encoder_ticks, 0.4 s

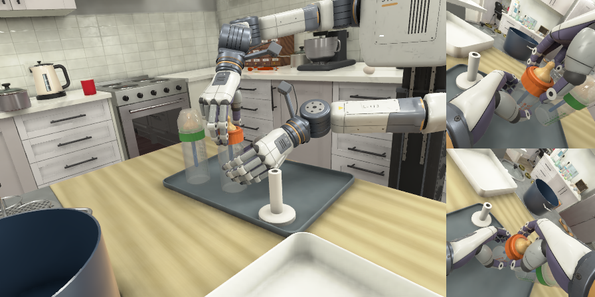R joints 83 34 -89 79 -111 52 -153, 691 -128 144, 1 0 -100, 91 41 0, 61, tips 15 8 125, 23 84 126, 7 84 126, -10 40 66, -22 39 59. L joints 46 4 -68 71 -19 -46 144, 689 -126 74, 50 -74 -44, -83 -56 -1, 56, tips 16 -12 125, 21 -82 125, 4 -84 125, -12 -81 121, -27 -79 109. Torso joints 696. Camera 1091 370 337, -57 -75 -33, -77 63 -10
2995,2430,1036,2944,781,2640,308,61,15,8,125,23,84,126,7,84,126,-10,40,66,-22,39,59,2576,2095,1269,2853,1837,1529,3687,56,16,-12,125,21,-82,125,4,-84,125,-12,-81,121,-27,-79,109,696

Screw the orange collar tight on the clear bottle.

3001,2407,1019,2975,643,2733,602,44,16,20,125,24,79,126,7,78,125,-10,40,64,-21,39,57,2576,2095,1269,2851,1838,1531,3687,41,16,-33,121,20,-70,124,4,-77,124,-12,-79,122,-27,-79,109,695
